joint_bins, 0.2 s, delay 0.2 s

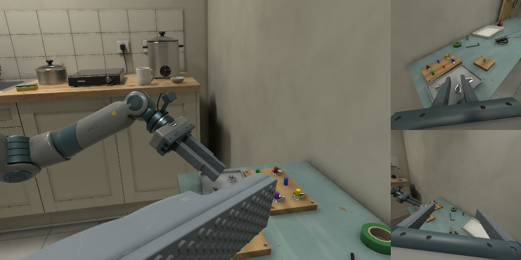R joints 31 22 -8 133 -130 74 7, 628 -112 1098, 72 66 -22, 66 -75 -6, 128. L joints 16 40 4 98 -109 66 -33, 683 402 862, 68 -48 -56, -58 -81 0, 31. Torso joints 679. Camera 543 -151 1172, 15 93 -34, 99 -17 -2

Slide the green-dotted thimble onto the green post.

128 128 128 128 128 128 128 255 126 127 128 125 128 126 124 62 128
